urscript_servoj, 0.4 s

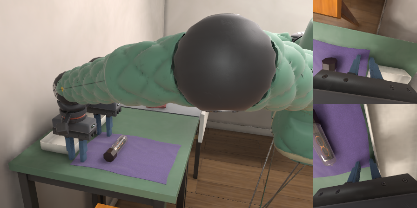R joints 86 -1 -86 83 85 -93 -9, 713 300 814, 0 0 -100, 100 4 0, 26. L joints -50 119 38 109 102 -69 -51, 714 455 813, 0 0 -100, 100 3 0, 26. Torso joints 489. Base. Camera 289 1052 1283, 28 -87 -40, -95 -32 2
servoj([1.5024, -0.0185, -1.5043, 1.4414, 1.4874, -1.6274, -0.1510]) # right
rq_move(194) # right
servoj([-0.8738, 2.0783, 0.6581, 1.8982, 1.7860, -1.2059, -0.8892]) # left
rq_move(194) # left
set_torso([0.489])
set_base([0.000, 0.000, 0.0000])

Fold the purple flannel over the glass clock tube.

servoj([1.5004, -0.0200, -1.5064, 1.4375, 1.4848, -1.6263, -0.1533]) # right
rq_move(217) # right
servoj([-0.8787, 2.0799, 0.6582, 1.8946, 1.7873, -1.2025, -0.8916]) # left
rq_move(255) # left
set_base([0.000, 0.000, -0.0003])
